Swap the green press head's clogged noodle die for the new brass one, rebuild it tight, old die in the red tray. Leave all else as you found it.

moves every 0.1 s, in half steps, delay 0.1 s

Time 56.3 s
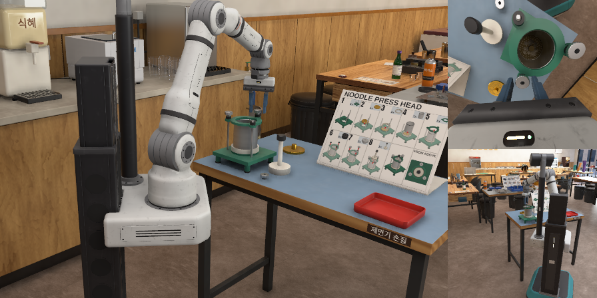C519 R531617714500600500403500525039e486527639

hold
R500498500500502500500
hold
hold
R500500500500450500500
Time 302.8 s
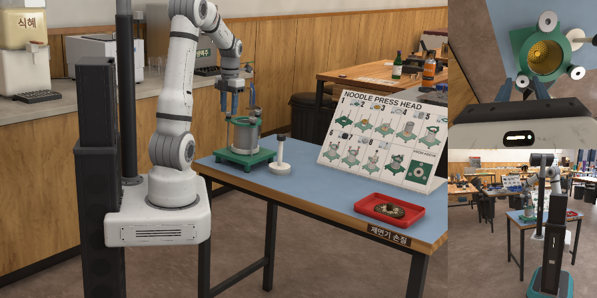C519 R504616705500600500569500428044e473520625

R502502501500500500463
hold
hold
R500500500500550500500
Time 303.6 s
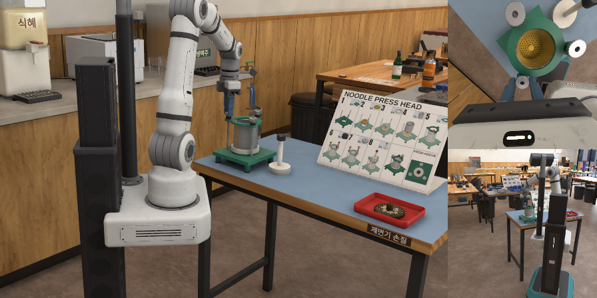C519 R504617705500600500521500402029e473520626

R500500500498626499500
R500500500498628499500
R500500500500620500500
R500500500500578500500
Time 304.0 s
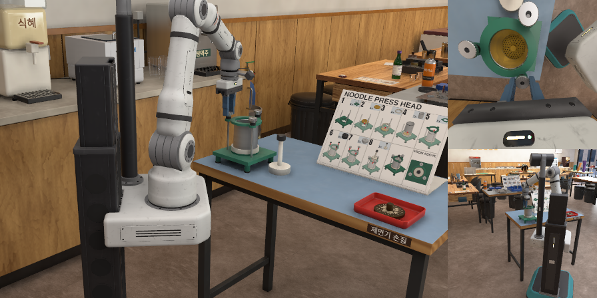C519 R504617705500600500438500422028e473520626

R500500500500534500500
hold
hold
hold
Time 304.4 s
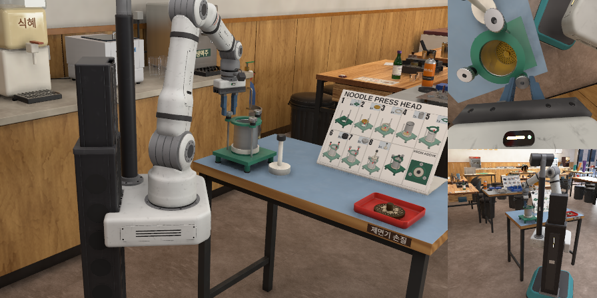C519 R504617705500600500415500447029e473520626

R500500500500502500515
hold
hold
hold
R500498500500500500500
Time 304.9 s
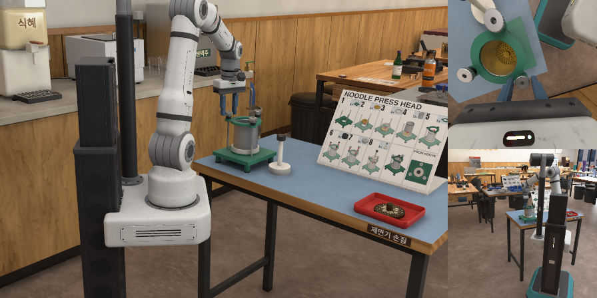C519 R504617705500600500415500448042e473520626

hold
hold
hold
R508472496500492500506
R520448490500480500500
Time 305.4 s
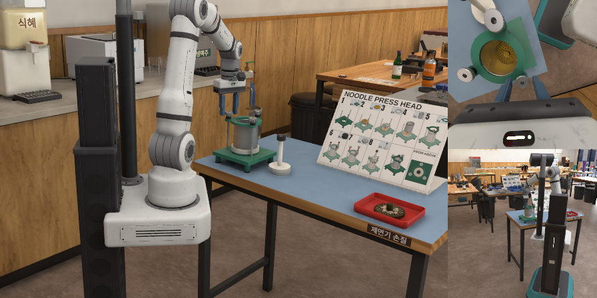C519 R505616705500600500416500446044e473520625

R549456474500446500500
R578484458500410500500
R594502449500392500500
R596506446500388500500
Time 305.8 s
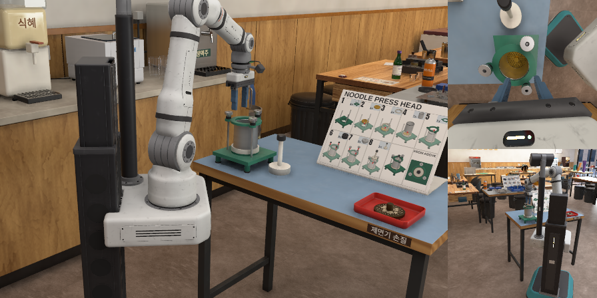C519 R516610699500600500448500415050e474519622

R595512448500388500500
R596520449500388500500
R595532451500392500500
R590540451500396497500
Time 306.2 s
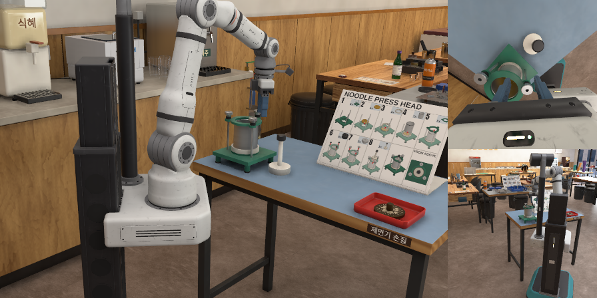C519 R536613688499600501525501403050e479520622

R577540459500412497500
R558532468498432499500
R533520482498462499500
hold
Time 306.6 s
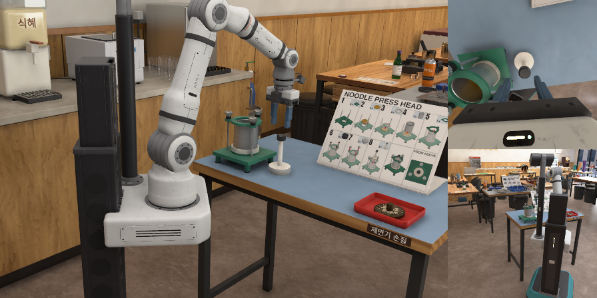C519 R550620680500600500573500432050e487522624

R500500500501498498500
hold
R500500500500500500500
hold
hold
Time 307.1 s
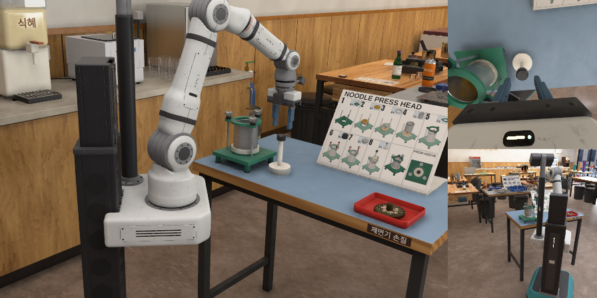C519 R551621680500600500575500434050e488523624

R500510500
R500524500
R500542500
R500552500
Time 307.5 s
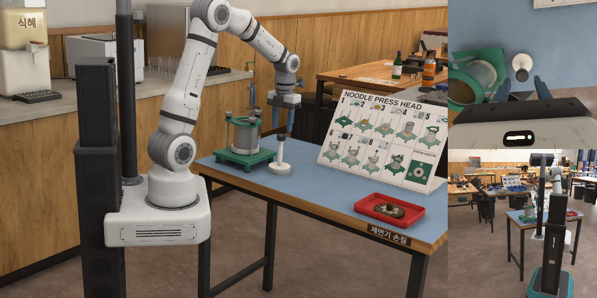C519 R551624680500600500575500434050e489523625

R498548499
R500532500500500500460
R498516499500500500460
R500508500500500500460
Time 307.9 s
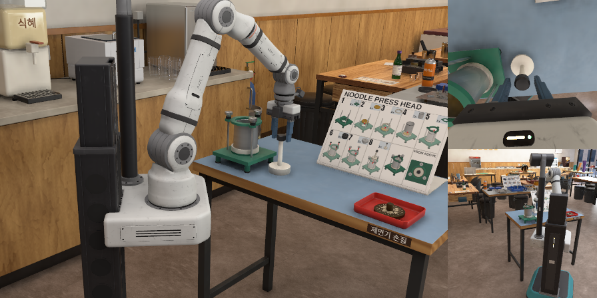C519 R551633680500600500575500434048e492525627

R500502500500500500460
R500500500500500500465
hold
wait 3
R499468502
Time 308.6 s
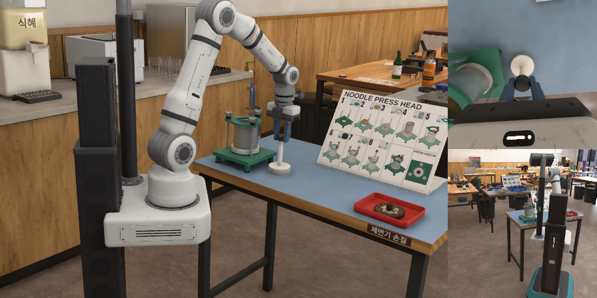C519 R551633680500600500575500434031e492525628

R495436504
R490406507
R485394511
R482390514
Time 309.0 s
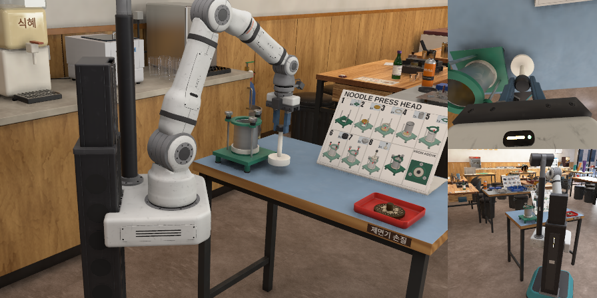C519 R550622681500600500575500434031e488523625

R481390513
R481390513
R481390516
R476394520
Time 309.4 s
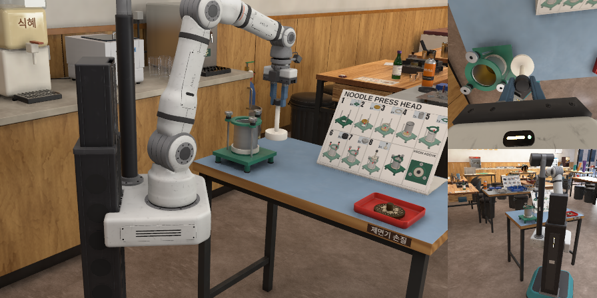C519 R546599683500600500575500434031e481520620

R468406524
R445438539
R423470555
R411490564
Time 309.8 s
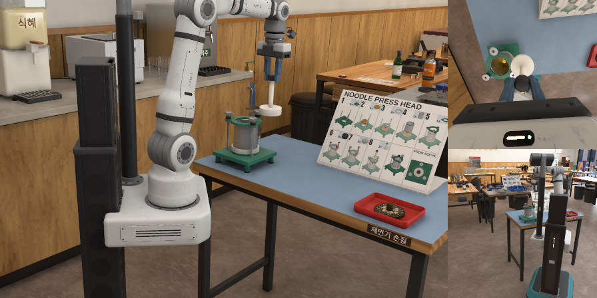C519 R539581689500600500575500434031e478519619

R414498561
R438520544
R465540524
R490534507
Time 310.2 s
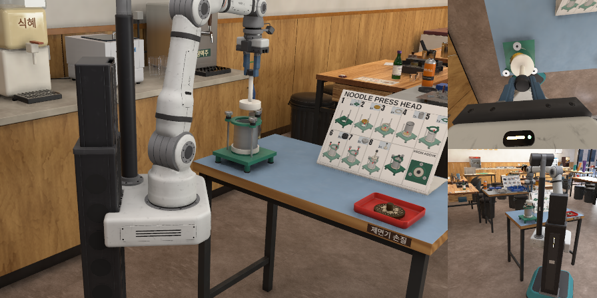C519 R521582701500600500575500434031e474519621

hold
hold
R500498500
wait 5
R498510499
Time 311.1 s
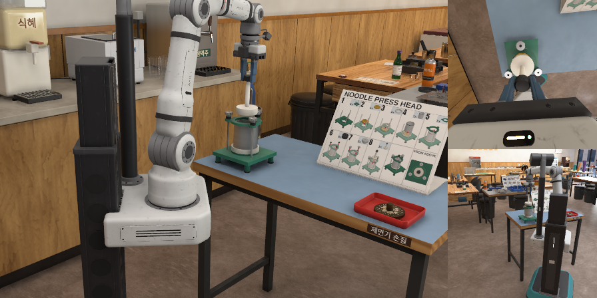C519 R520586701500600500575500434031e474519621

R498520499
R498528499
R500530500
R500528500
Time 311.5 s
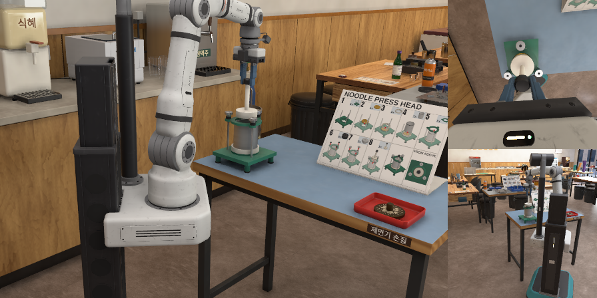C519 R520589701500600500575500434031e474519621

R498526499
R500526497
R501534498
R500548500
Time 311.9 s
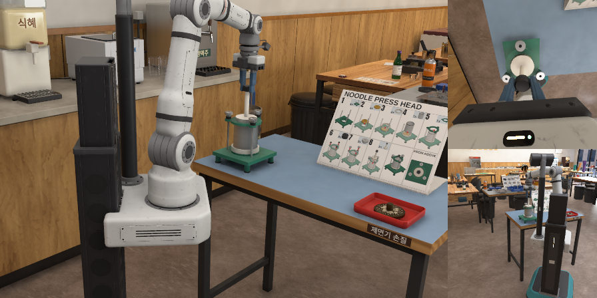C519 R520595701500600500575500434031e475520622

R500564500
R500568500
R500562500
R498544499
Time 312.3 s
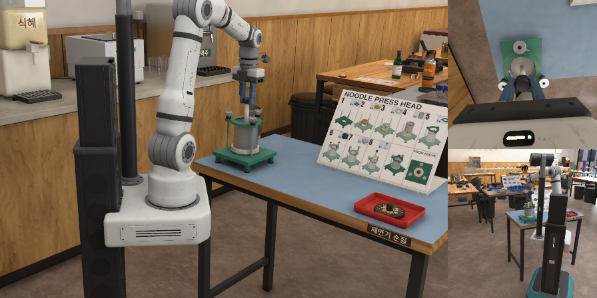C519 R520608701500600500575500434031e476520625

R498528499
hold
R500502500
hold
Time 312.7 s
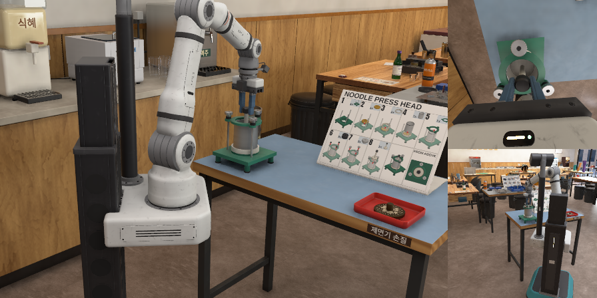C519 R520615701500600500575500434031e477521627

hold
R500500500500500500516
hold
hold
hold
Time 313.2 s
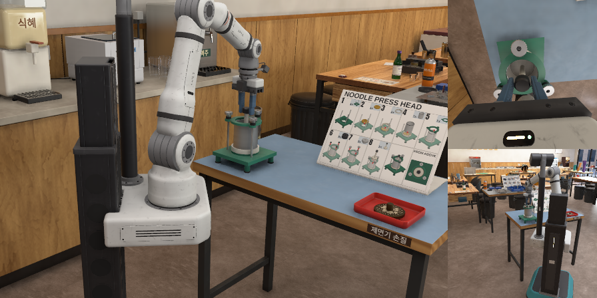C519 R520615701500600500575500434041e477521627

hold
hold
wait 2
R500472500
R500442497500500500540
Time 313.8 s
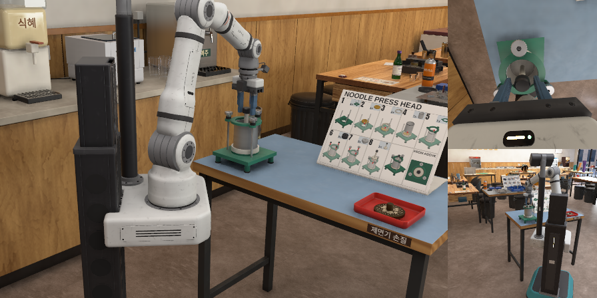C519 R520615701500600500575500434047e477521627

R492418487500500500540
R482412474500500500540
R464424454500500500540
R449442434500500500540
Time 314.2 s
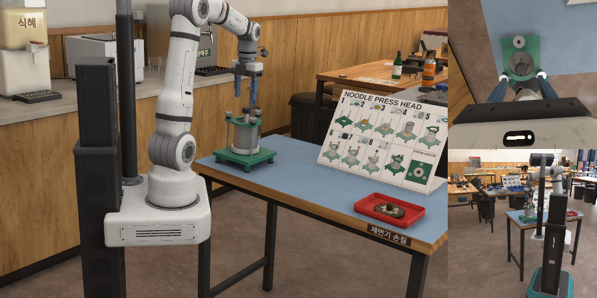C519 R518598698500600500575500434069e474519620

R442458421500500500537
R443464422
R452472433
R463480449
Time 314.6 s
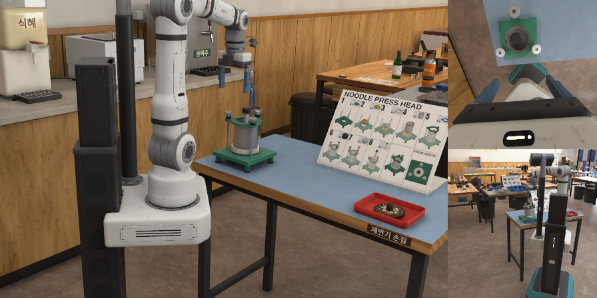C519 R506589682501600501575500434105e463517603

R480490470
hold
hold
hold
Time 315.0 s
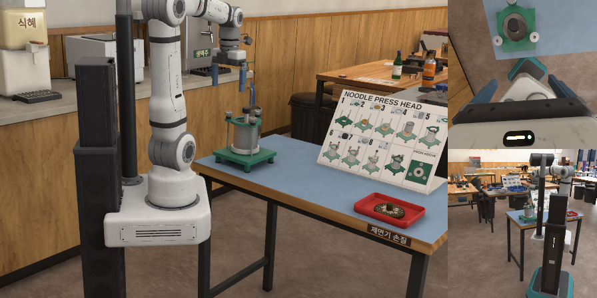C519 R503587677500600501575500434110e459517595

hold
hold
hold
hold
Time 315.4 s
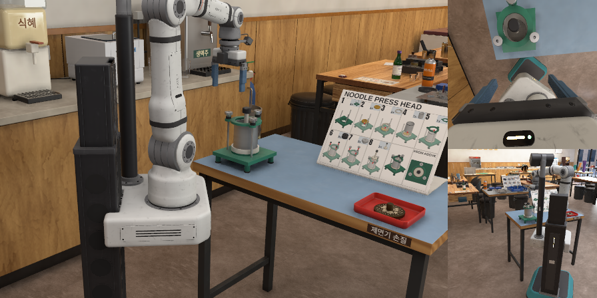C519 R503587677500600500575500434110e459517595

hold
hold
hold
hold
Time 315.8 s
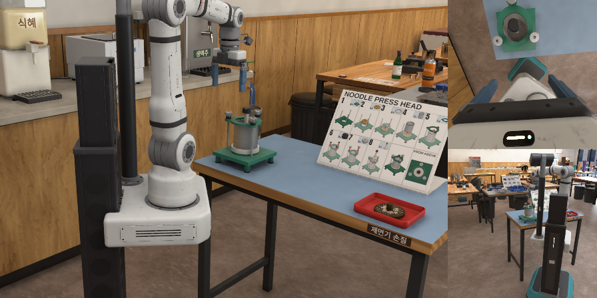C519 R503587677500600500575500434110e459517595

done
